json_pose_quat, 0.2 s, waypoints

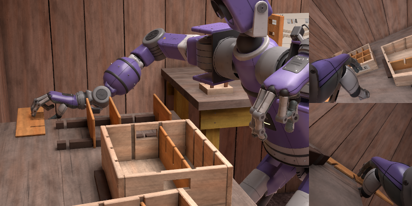R 531 -571 5, 70 -24 -67, 63 -22 74, 34, tips 15 22 124, 24 71 125, 6 71 125, -10 40 66. L 416 367 222, 6 -5 -100, -100 -2 -6, 64, tips 15 -7 125, 24 -85 126, 7 -86 125, -10 -40 66. Base. Camera 1029 907 506, -52 -80 -29, -84 55 0
{"right": {"position": [0.531, -0.571, 0.005], "rotation": [0.331, 0.744, 0.530, 0.237], "gripper": 0.034, "thumb": [0.015, 0.022, 0.124], "index": [0.024, 0.071, 0.125], "middle": [0.006, 0.071, 0.125], "ring": [-0.010, 0.040, 0.066]}, "left": {"position": [0.416, 0.367, 0.222], "rotation": [0.003, -0.712, 0.701, -0.039], "gripper": 0.064, "thumb": [0.015, -0.007, 0.125], "index": [0.024, -0.085, 0.126], "middle": [0.007, -0.086, 0.125], "ring": [-0.010, -0.040, 0.066]}, "base": [0.000, 0.000, 0.000]}

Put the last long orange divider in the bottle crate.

{"right": {"position": [0.550, -0.578, 0.005], "rotation": [0.331, 0.745, 0.529, 0.236]}, "left": {"gripper": 0.063, "index": [0.024, -0.086, 0.125]}}
